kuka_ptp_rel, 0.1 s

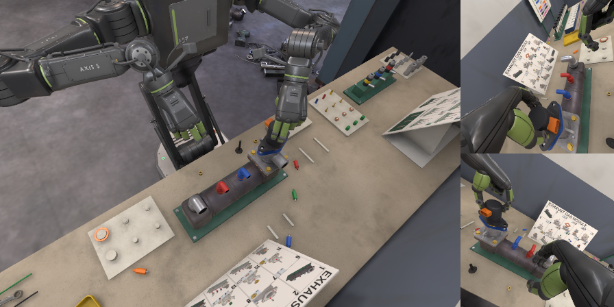R joints 102 68 -88 137 71 -75 75, 401 -194 274, 0 17 -99, 100 0 0, 34, tips 15 22 124, 23 71 125, 6 71 125, -10 40 66, -21 39 59. L joints 80 25 -65 97 68 -78 23, 519 6 271, 1 0 -100, -72 69 0, 44, tips 15 -15 125, 24 -74 125, 6 -74 125, -10 -43 56, -22 -42 51. Torso joints 443. Base. Camera 769 -378 821, -40 35 -85, 58 81 6

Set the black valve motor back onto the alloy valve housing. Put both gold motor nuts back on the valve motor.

R: GRIP(34.3)
L: PTP_REL {A1 -0.05, A2 -0.11, A3 0.00, A4 -0.44, A5 0.06, A6 0.20, A7 -0.46}
L: GRIP(29.5)
